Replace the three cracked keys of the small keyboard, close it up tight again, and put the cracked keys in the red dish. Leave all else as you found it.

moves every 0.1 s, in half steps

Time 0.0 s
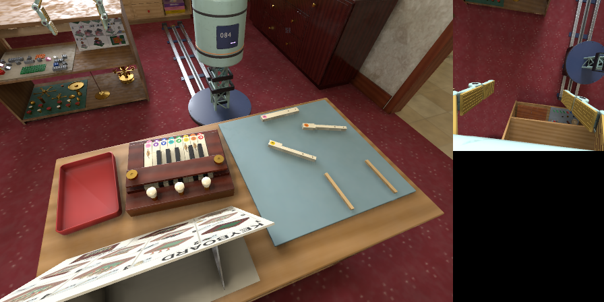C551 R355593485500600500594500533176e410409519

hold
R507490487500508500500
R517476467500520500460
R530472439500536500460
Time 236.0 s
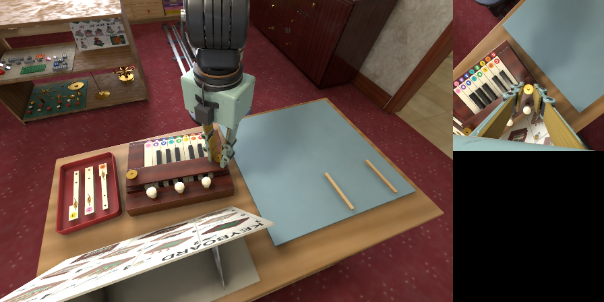C551 R499611340500600500582500443026e498453433

R502500500500580500500
R502500500500580500500
R500500500500580500500
R500500500500580500500
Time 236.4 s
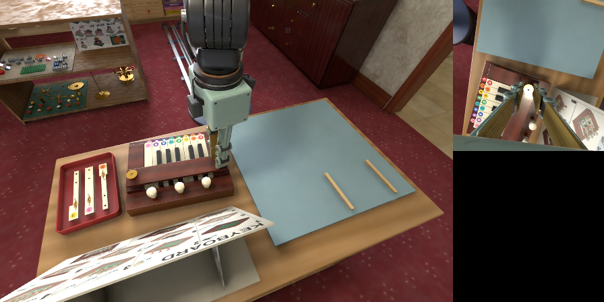C551 R499611340500600500536500407026e498453433

R502500500500580500500
R502500500500580500500
R502500500500580500500
R502500500498580500500
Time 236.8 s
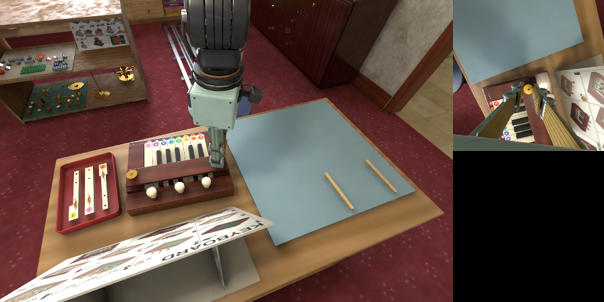C551 R499611340499600500477500403026e498453433

R502500500498582500500
R500500500500582500500
R500500500500580500500
R502500500498580500500
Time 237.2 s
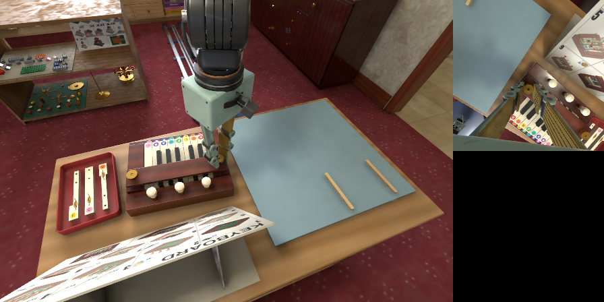C551 R499611340499600500425500434026e499453433

R502500500498580500500
R500500498500580500500
R500500498500562500500
R500500498500530500500
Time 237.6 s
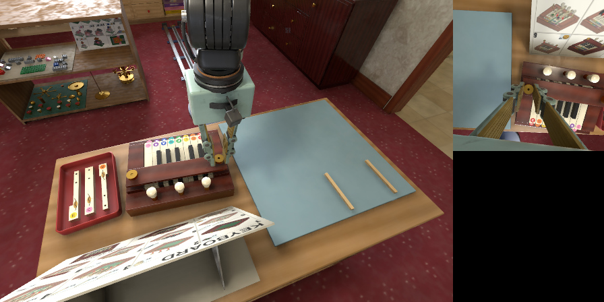C551 R499611340500600500402500478026e498453433

hold
hold
R500500500500498500500
hold
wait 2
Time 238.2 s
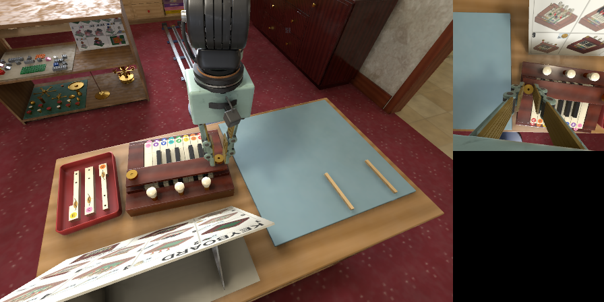C551 R499611340500600501402500478026e498453433

R500500500500498500511
R500500500498492500500
R500500498498464500500
R500500498500434500500
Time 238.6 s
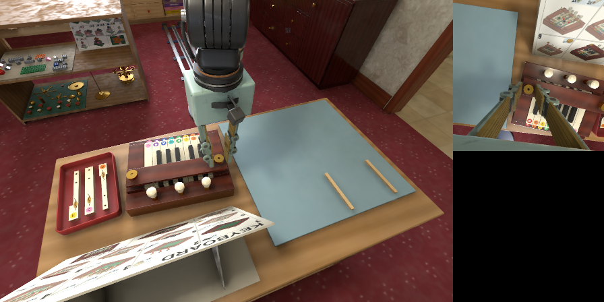C551 R499611340500600500408500461037e498453433

R500500500500418500500
R500500502500416500500
R500498500500416500500
R500500498500418500500
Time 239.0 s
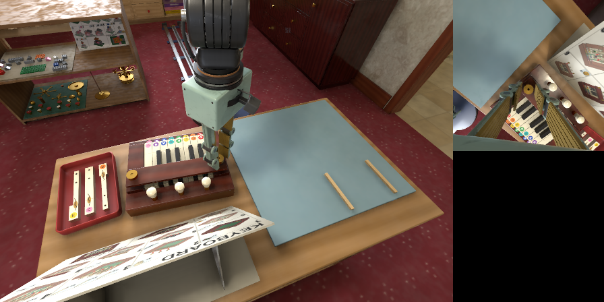C551 R499610340500600500449500414037e498453433

R500500500500418500500
R500500502500418500500
R500500500500418500500
R500500500500418500500
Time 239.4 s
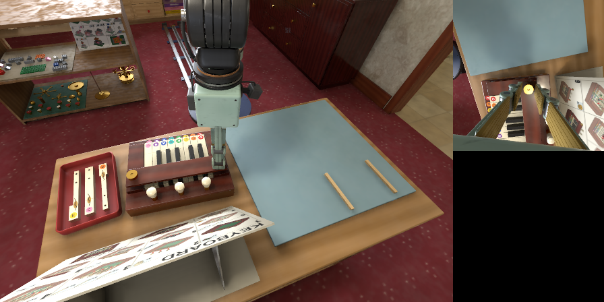C551 R499611340500600500507500400037e498453433

R500500500500418500500
R500498500500418500500
R500500500500418500500
R500500500500418500500
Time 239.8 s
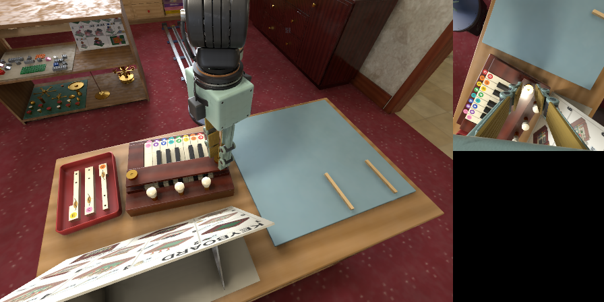C551 R499611340500600500564500423037e498453433

R500500500500416500500
R500500500500416500500
R500500500500418500500
R500500500500418500500
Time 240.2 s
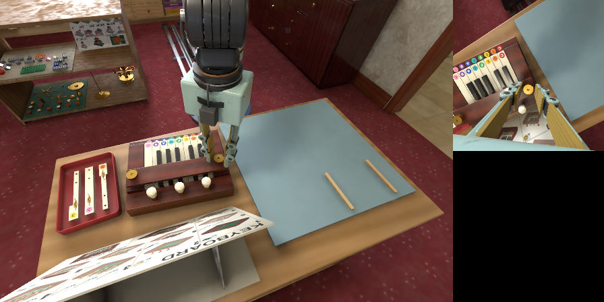C551 R499610340500600500597500475037e498453433

R500500500500418500500
R500500500500418500500
R500500500500418500500
R500500500500418500500
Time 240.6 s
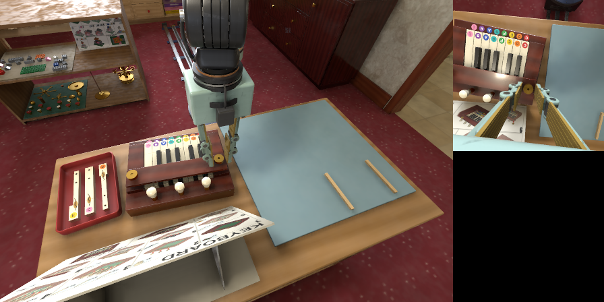C551 R499610340501600500594499535037e498453433

R500500500500418500500
R500500500500418500500
R500500500500418500500
R500500500500418500500
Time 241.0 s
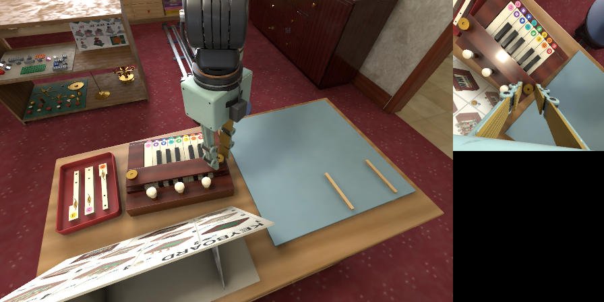C551 R499610340500600500556499583037e498453433

R500500500500416500500
R500500500500416500500
R500500500498418500500
R500500500498418500500
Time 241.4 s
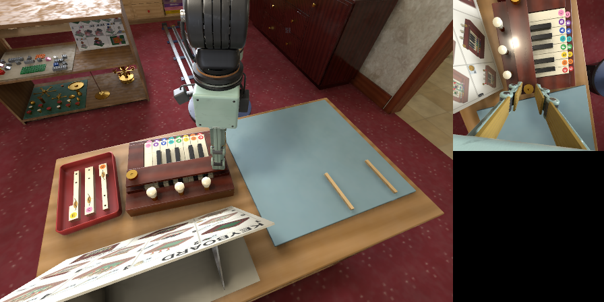C551 R499610340500600500497500600037e498453433

R500500500500418500500
R500500500500418500500
R500500500500418500500
R498500500500418500500
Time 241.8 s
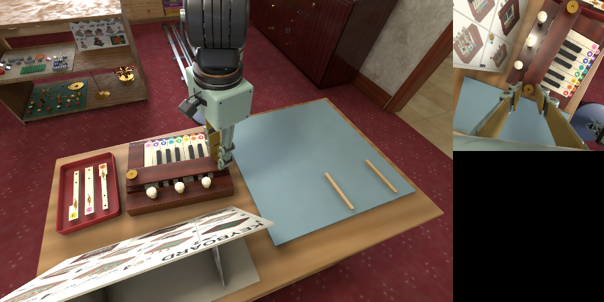C551 R499610340500600500440500580037e498453433

R500500500500418500500
R500500500500418500500
R500498500500418500500
R500500500500428500480
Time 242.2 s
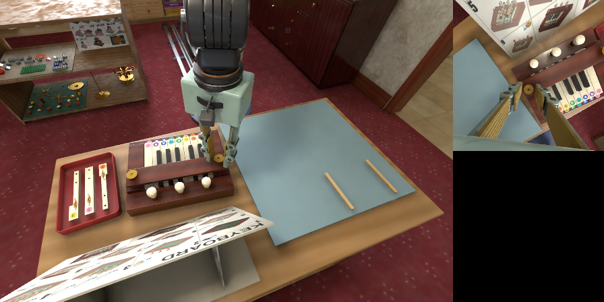C551 R499610340500600500405500531037e498453433

hold
R500500500500504500500
R500500500500544500500
R500500500500572500500
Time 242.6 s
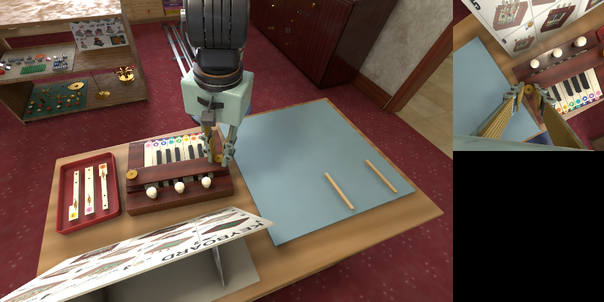C551 R499610340500600500409500541026e498453433

R500500500500584500500
R500500500500584500500
R500500500500582500500
R500500500500582500500
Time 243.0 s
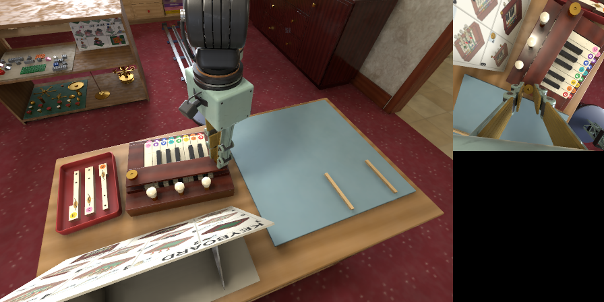C551 R499610340500600500450500586026e498453433

R500500500500584500500
R500500500500584500500
R500500500500582500500
R500500500500582500500
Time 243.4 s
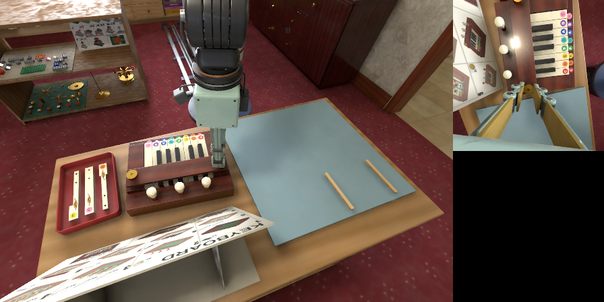C551 R499610340500600500509500600026e498453433

R500500500500582500500
R500500500500582500500
R500500500500582500500
R500500500500582500500
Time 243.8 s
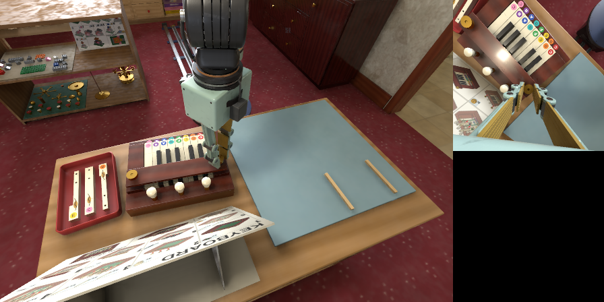C551 R499610340500600500565500576026e498453433

R500500500500584500500
R500500500500584500500
R500500500500582500500
R500500500500582500500
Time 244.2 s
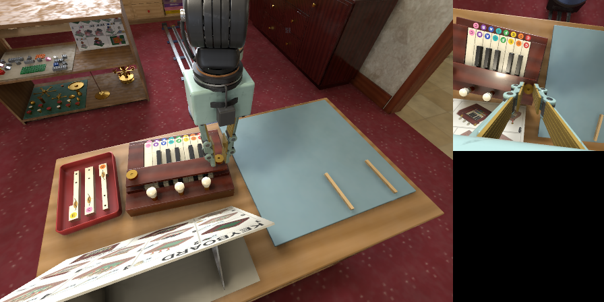C551 R499610340500600500597500523026e498453433

R500500500500582500500
R500500500500582500500
R500500500500582500500
R500500500500582500500
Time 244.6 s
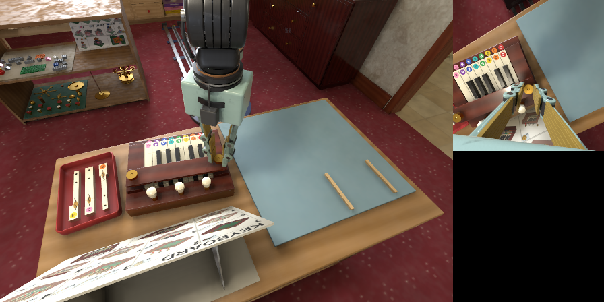C551 R499611340500600500593500463026e498453433

R500500500500584500500
R500500500500584500500
R500500500500582500500
R500500500500582500500
